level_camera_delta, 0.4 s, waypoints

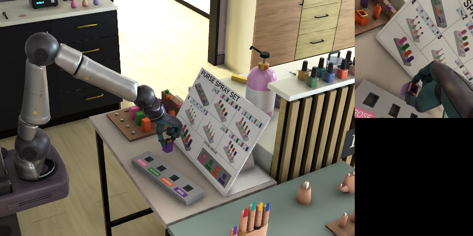R -29 922 1372, -1 99 -13, 79 9 61, 12, tips 17 28 124, 17 64 125, 6 45 63, -10 43 56, -22 42 51. Base. Camera 1033, 0 51 86, 100 -1 0

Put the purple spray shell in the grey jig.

R550510395495496501488t502521493i502480493m500500500r500500500l501500500 B500500500
